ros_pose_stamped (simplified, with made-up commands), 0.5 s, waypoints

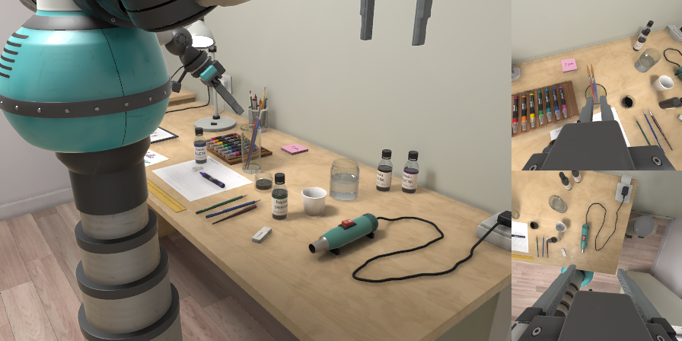R 389 -182 415, 0 0 -100, 0 -100 0, 80. L 485 332 180, 53 -30 -79, -35 -93 12, 12. Camera -209 -588 496, 58 71 -39, 77 -64 -2
right_pose: {position: {x: 0.3889, y: -0.1822, z: 0.4154}, orientation: {x: -1.000, y: 0.001, z: 0.000, w: 0.000}}
right_gripper: {position: 0.0800}
left_pose: {position: {x: 0.4852, y: 0.3317, z: 0.1796}, orientation: {x: 0.934, y: -0.150, z: 0.305, w: 0.113}}
left_gripper: {position: 0.0124}

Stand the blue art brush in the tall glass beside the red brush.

right_pose: {position: {x: 0.3887, y: -0.1820, z: 0.4154}, orientation: {x: -1.000, y: 0.001, z: 0.000, w: 0.000}}
left_pose: {position: {x: 0.4297, y: 0.3635, z: 0.2359}, orientation: {x: 0.934, y: -0.148, z: 0.304, w: 0.114}}
left_gripper: {position: 0.0744}
